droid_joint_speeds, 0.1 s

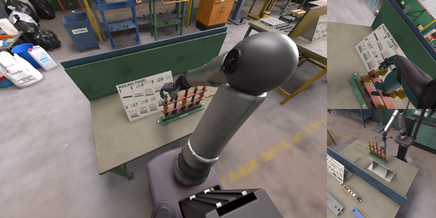R joints 48 18 30 120 -135 -31 87, 463 -43 267, 0 0 -100, 81 59 0, 38, tips 15 20 125, 23 74 126, 6 73 125, -10 41 66, -22 39 60. Torso joints 728. Base. Head -18 55. Camera 10 131 843, 54 -18 -82, -31 -95 0

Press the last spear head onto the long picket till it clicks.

[0.05, -0.03, -0.01, 0.03, 0.03, -0.04, -0.06, 0.60, 0.000, 0.000, 0.000, 0.000, 0.000, 0.000, 0.000, 0.000, 0.000, 0.000, 0.000, 0.000, 0.000, 0.000, 0.000, 0.000, 0.000, 0.000, 0.00, 0.00, 0.00]
